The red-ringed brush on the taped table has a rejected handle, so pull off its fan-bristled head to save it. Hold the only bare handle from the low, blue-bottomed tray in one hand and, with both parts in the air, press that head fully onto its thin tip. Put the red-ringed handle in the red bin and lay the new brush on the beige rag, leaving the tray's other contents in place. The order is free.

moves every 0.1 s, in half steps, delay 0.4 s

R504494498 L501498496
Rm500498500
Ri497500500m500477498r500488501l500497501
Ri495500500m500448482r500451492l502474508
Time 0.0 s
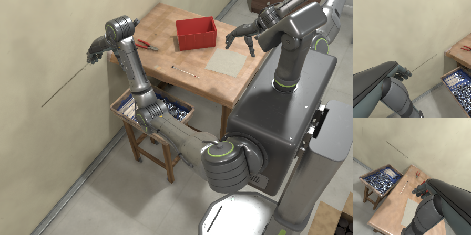C553 R563779563500600500415500553114t518487647i525624648m505625649r485625645l467623622e654673551 L423726495500600500585500447114t518513647i525376648m505376649r485375645l467377622e467738432

Ri494500499m502437454r502431465l507437495
Rm503456450r503443437l509429461
Ri498502499m502482466r503475446l506456446
Rl501489459
Rm500499492l500501485
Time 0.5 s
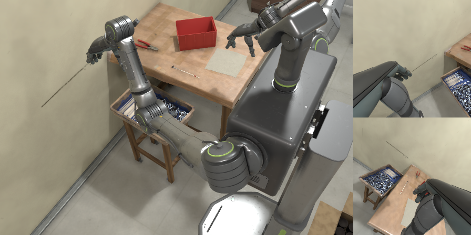C553 R563779563500600500415500553098t518487647i521623648m504582638r485589642l468604629e654672551 L422726495500600500585500447114t518513647i525376648m505376649r485375645l467377622e467738432

Rr500500498l500502495
Rl500501496 Lm500502500
Rl501500498 Li498500500m500523498r500513501l500503501
Rl501500498 Li495500500m500552482r500549492l502526508
Li494500499m502563454r502569465l507563495
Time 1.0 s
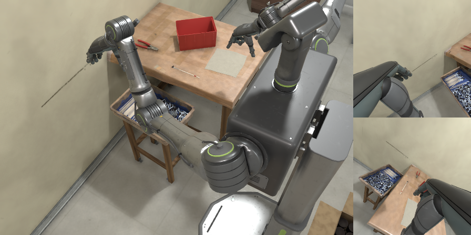C553 R563779563500600500415500553081t518487647i518621649m507552591r488548579l474545575e654672551 L422726495500600500585500447114t518513647i525376648m505376649r485375645l467377622e467738432

Lm503544450r503557438l509571461
Li498499500m502518466r503525446l506544446
Ll501511459
Lm500501493l500499485
Lm500500494r500500498l500498495
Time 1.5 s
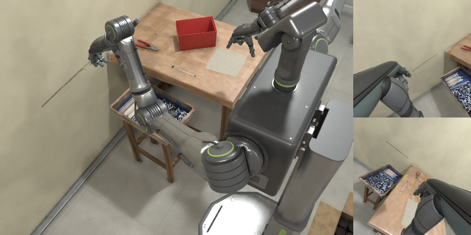C553 R563779563500600500415500553081t518487647i518621649m507552589r488548579l475547571e654672551 L422726495500600500585500447087t518513647i520377648m506440615r486440621l471428625e467738432

Ll500499496
Rt500504501i500499500 Lt500499500i499505501l501499497
R499496502500496500500t500507501i500495500 L501498491503504499500t500496501i499509502
R490494505500488500500t500510501i500493500 L498496484507510500500t500493501i500511501
R478494512502482501500t500510500i500494499 L495496475512516500500t500491501i500511501
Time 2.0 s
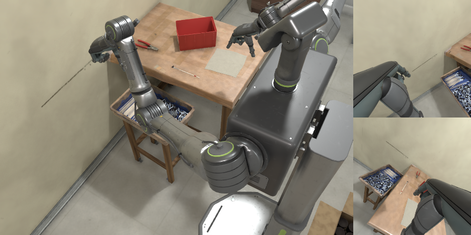C553 R563779563500600500415500553081t518487647i518621649m507552589r488548579l475547571e654672551 L423726495500600500585500447083t518513647i519376648m507448589r488452579l474454573e467738432

R470494514502476501500t500510500i500495499 L493496467514520500500t500490500i500510500
R464496515500472500500t500510500i500494499 L491496463516524501500t500490500i500510500
R457496518500468500500t500510499i500492499 L491494458519526500500t500490500i500510496
R451496521500464500500t500510494i500490495 L489494455521530501500t500490499i500510490
R447496523499460502500t500511487i500490490 L488494452522532500500t500490495i501510485
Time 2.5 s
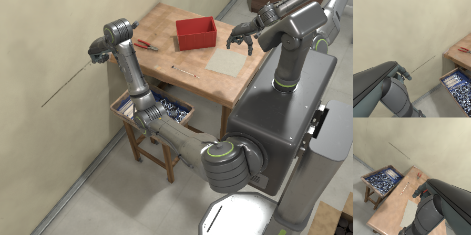C553 R561779565500600500412500548063t518500648i518610650m507552589r488548579l475547571e657677550 L422726493500600503582502443067t518504648i518390650m507448588r488452579l475453571e466739431

R440496526499454502500t500510484i500491485 L486494448523536501500t499489487i501509485
R437496528501450503500t501506488i501491486 L485494442526540500500t500490483i501509491
R431496529502448501500t501506492i501491491 L484496440529542500500t501492486i501509496
R430496531502448501500t501507496i501491496 L484494437529544500500t501492492i501509499
R428496530500448500500t501510498i501491499 L484494437530544498500t501491497i501510499
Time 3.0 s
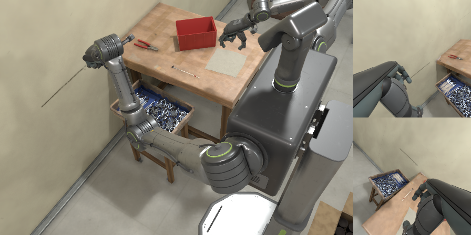C553 R553779570501600500404501528037t518518639i519595641m507552589r488548579l475547571e659699550 L420725486501599516570510429040t518486645i519409636m507448588r488452579l475453571e458745420

R430496531500448500500t501508500i501490500 L485494438530544498500t501491499i500505500
R429496532500448500500i501495500 L484494440530542498500i500505500
R430496534502448501500t501506500i501495500 L484494440530542498500t501494500i500503500
R430496534502448501500t500503500i500499500 L483494439530542498500t500495500i500501500
R432496532502450501500t500501498i501493498m500500498r500500498l500500499 L483494439530542498500t500498498i501506497m500500499r500500498l500500498
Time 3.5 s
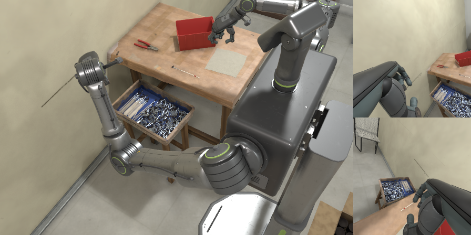C553 R540778577500600500400500494018t520530628i520580630m507552589r488548579l475547571e647724553 L416724477507595532548525416018t519471628i521423630m507448588r488452579l475453571e445750398

R432496532500450500500t500497500i500498500m500501500r501500500l500500501 L480494439532542499500t500502500i500501500m500500501r500501500l500501500
R430494531500450500500t500501500m500500501r500500501l500500501 L480494439532542499500t500499500m500500501r500500501
R429494532500448500500t500503501m500500501r500500501 L479494441531542501500t500498500i500502500m500500501r500500501
R429496532503448499500t500504500 L479496441531542501500t501491496i502509495m500500497r500499497l500499498
R430496534503450499500t501505497i501494497m500500498r500500498l500500498 L479494444529542500500t500499500i500499500m500499500r500499500l500499500
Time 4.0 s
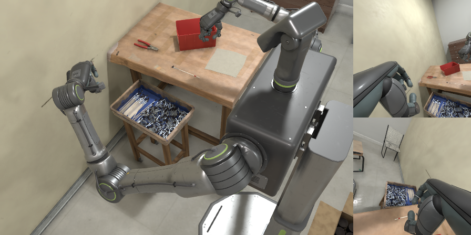C553 R526778585500600500408500461008t521536627i522572629m507552587r488548578l475547570e623740557 L414723467518588545523540411008t520464627i521428629m507449587r488452578l475453570e436751375

R432496532503450499500t500499500i500499500m500500499r500500499l500500499 L479496444529542500500t500500502i499496502r500500501
R435494530501454498500t500499500m500500501r500500501 L483494446527540499500m500500502
R442496527501458498500t499500501r500500501 L484494451526536500500
R454496520501466498500 L487494461522528500500
R468496513503474499500 L491494470516520501500
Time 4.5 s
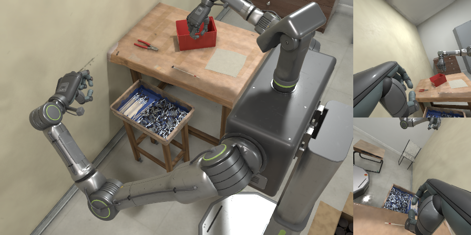C553 R513778592499600500426499432003t521540627i522570628m507552587r488548578l474547570e594743559 L410722457532578554498557418003t521460626i522430628m507448587r488452578l474453570e433749360

L496496481
R494496501
L503498495501504498500
L502498497
hold
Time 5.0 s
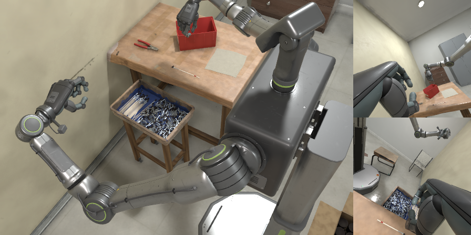C553 R503778597499600499445499416005t520539628i521572630m507551589r488548579l474547570e568735560 L407721449544569557483569429006t521461629i521427630m507448589r488452579l474453571e431746356

L499498497500500500500
L502498497
hold
R504494493
R505492492
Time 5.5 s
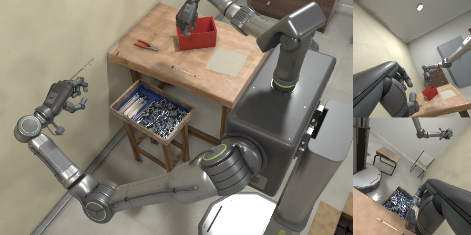C553 R502778598500600500447500415005t520539628i521572630m507551589r488548579l474547570e566734560 L407721448546569557481570431006t521461629i521427630m507448589r488452579l474453571e430746356

hold
hold
hold
R502498497
hold
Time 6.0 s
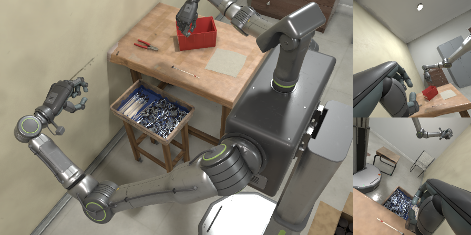C553 R502778598500600500447500415005t520539628i521572630m507551589r488548579l474547570e566734560 L407721448545569557481569431006t521461629i521427630m507448589r488452579l474453571e430746356

hold
R502498497 L502500497
R502504497e487500498 L502506497e497504508
R502512497e487510498 L502514497e497512508
R501526496e487524498 L502526497e497526508
R501538496e487536498 L499538497e497538508
R501550496e487546498 L499550497e497548508
R502560497e487552498 L499562497e500556507
R502564497e486554496 L502566497e503560507
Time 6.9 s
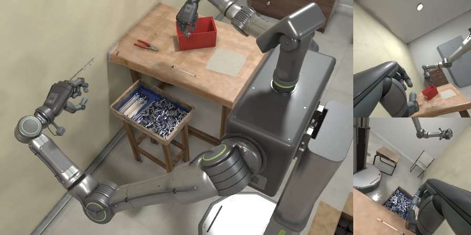C553 R503778598500600500447500415005t520539628i521572630m507551589r488548579l474547570e567735560 L407722448545569557481569431006t521461629i521427630m507448589r488452579l474453571e430747356

R502562497e488554497 L502564497e503558507
R502558497e487552498 L502558497e500556507
R502556497e487552498 L502556497e497554508
R502552497e487552498 L502554497e497554508
R502554497e487552498 L502556497e497554508
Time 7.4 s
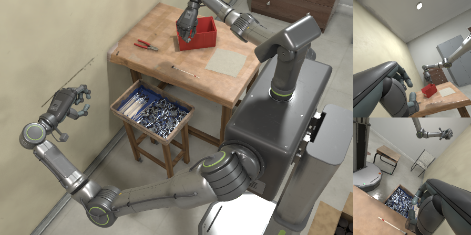C553 R503788597500600500447500415005t520539628i521572630m507551589r488548579l474547570e566744560 L407732448545569557481569430006t521461629i521427630m507448589r488452579l474453571e431756356

R502552497e488552500 L502554497e497554508
R502554497e488552500 L502556497e497554508
R502554497e488552500 L502554497e497554508
R502552497e488552500 L502554497e497554508
R501554496e487554498 L501556498e497554508
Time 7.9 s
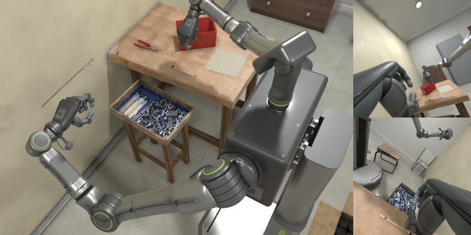C553 R503800598500600500447500415005t520539628i521572630m507551589r488548579l474547570e566755560 L407743448545569557481569431006t521461629i521427630m507448589r488452579l474453571e431767356

R501552496e488554500 L501554498e497554508
R501554496e488554500 L501556498e497556508
R502556497e488554500 L502556497e498556506
R502554497e488552500 L502554497e498554506
R502554497e489552498 L502554497e498554506
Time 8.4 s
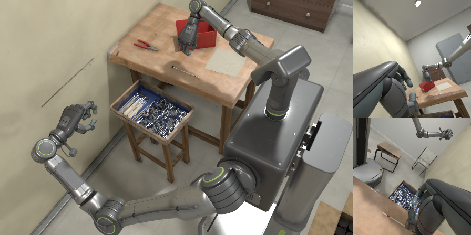C553 R503811598500600500447500415005t520539628i521572630m507551589r488548579l474547570e566766560 L407754448545569557481569431006t521461629i521427630m507448589r488452579l474453571e431778356

R502552497e488552500 L501554496e498554506
R502554497e488554500 L501556496e498556506
R502554497e488554500 L499556497e498556506
R502554497e488554500 L501556498e497556508
R502556497e489554498 L501556498e497556508
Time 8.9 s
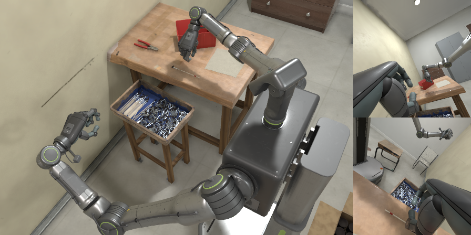C553 R503822597500600500447500415005t520539628i521572630m507551589r488548579l474547570e566777560 L407765448545569557481569431006t521461629i521427630m507448589r488452579l474453571e431789356

R502554497e489554498 L502556497e498556506
R502550497e488552500 L502550497e498552506
R502540497e490548501 L502542497e496548507
R502528497e490534501 L502528497e494536506
L501516498
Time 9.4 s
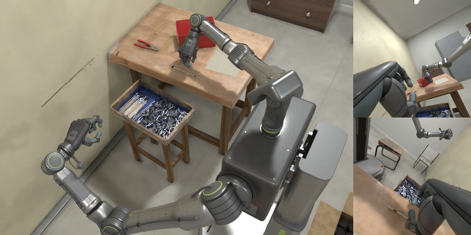C553 R503833597500600500447500415005t520539628i521572630m507551589r488548579l474547570e566788560 L407776448545569557481569431006t521461629i521427630m507448589r488452579l474453571e431800356

hold
hold
hold
hold
R502520494
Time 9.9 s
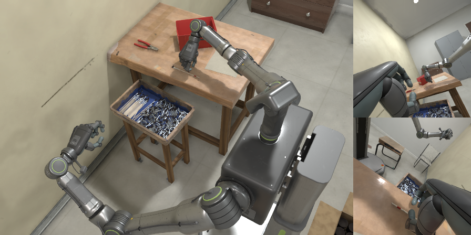C553 R503841597500600500447500415005t520539628i521572630m507551589r488548579l474547570e566797560 L407784448545569557481569431006t521461629i521427630m507448589r488452579l474453571e430809356

R501538491 L502500497
R502550489
R503548492
R502540494
R502532494
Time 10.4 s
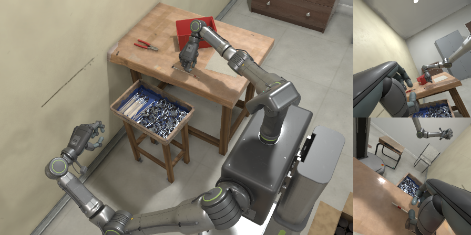C553 R503842597500600500447500415005t520539628i521572630m507551589r488548579l474547570e566798560 L407785448545569557481569431006t521461629i521427630m507448589r488452579l474453571e430809356

R501526496501500498500
R502522497
R502514497
hold
R502502497
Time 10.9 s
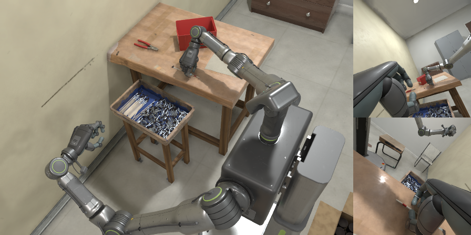C553 R503851596500600500447500415005t520539628i521572630m507551589r488548579l474547570e566801558 L407785448545569557481569431006t521461629i521427630m507448589r488452579l474453571e430809356

hold
Ri499501501
hold
Ri499502501
R502504497
hold
R502506497i499502502
hold
Rt501500501
Ri499503503
